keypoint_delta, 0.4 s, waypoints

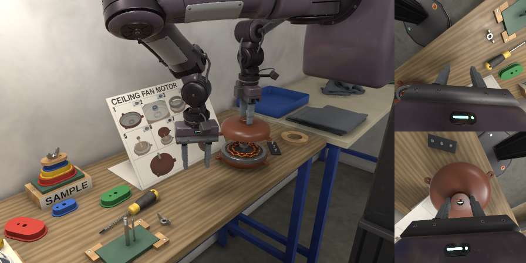R 170 409 1033, 0 100 0, 29 0 -96, 45. L 0 445 781, 0 100 0, -99 0 -16, 49. Base. Camera 577, 0 41 91, 100 -1 0

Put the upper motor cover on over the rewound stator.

R501547502503500490495499508 L501499501500501499500500499 B500500500
